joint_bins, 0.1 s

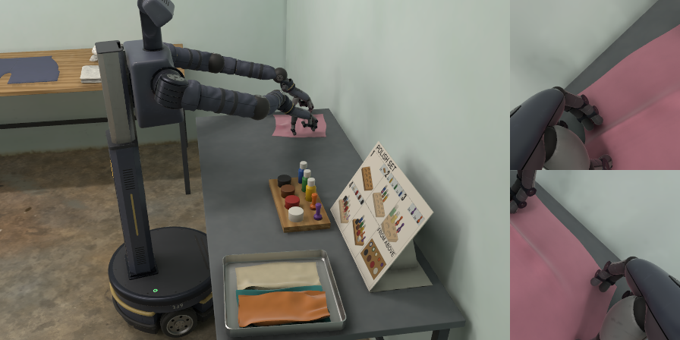R joints 71 3 -96 60 29 -61 81, 686 27 21, 15 -3 -99, 99 -6 15, 71, tips 16 3 124, 24 90 126, 7 89 125, -10 41 66, -21 39 60. L joints 68 23 -77 42 72 -40 2, 752 210 15, 2 0 -100, -95 30 -2, 39, tips 15 -20 124, 24 -74 125, 7 -75 125, -10 -40 66, -21 -39 60. Torso joints 667. Base. Camera -191 -1947 1070, 27 82 -50, 95 -31 -1

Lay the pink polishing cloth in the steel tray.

128 128 128 128 128 128 128 205 128 131 128 128 128 128 128 128 128 128 128 128 128 128 128 128 128 128 128 128 128 128 103 128 129 128 128 128 128 127 128 128 128 128 128 128 128 128 128 128 128 128
